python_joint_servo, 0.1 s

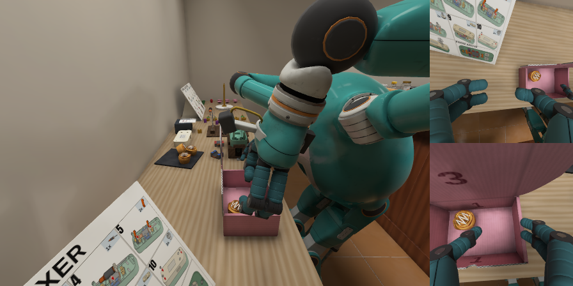R joints 123 11 -79 106 -108 98 31, 365 145 133, 50 -2 -87, -2 -100 2, 64, tips 0 -41 145, 12 39 147, -12 40 146. L joints 76 127 -50 104 -53 75 -87, 407 480 274, 29 -17 -94, -6 -99 16, 40, tips 0 29 129, 12 -28 130, -12 -28 130. Torso joints 421. Base. Camera 446 743 479, 5 -91 -40, -100 -4 -3
right.servo_j([2.152, 0.186, -1.384, 1.843, -1.892, 1.713, 0.545])
right.gripper.move(0.064)
right.move_thumb(0.000, -0.041, 0.145)
right.move_index(0.012, 0.039, 0.147)
right.move_middle(-0.012, 0.040, 0.146)
left.servo_j([1.324, 2.220, -0.873, 1.815, -0.923, 1.304, -1.524])
left.gripper.move(0.040)
left.move_thumb(0.000, 0.029, 0.129)
left.move_index(0.012, -0.028, 0.130)
left.move_middle(-0.012, -0.028, 0.130)
torso.move(0.421)
base.move(0.000, 0.000, 0.000)

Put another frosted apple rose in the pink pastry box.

right.servo_j([2.234, 0.323, -1.447, 2.004, -1.742, 1.702, 0.689])
right.move_thumb(0.000, -0.041, 0.146)
right.move_index(0.012, 0.040, 0.147)
left.servo_j([1.323, 2.219, -0.871, 1.815, -0.926, 1.305, -1.521])
left.move_middle(-0.012, -0.027, 0.130)
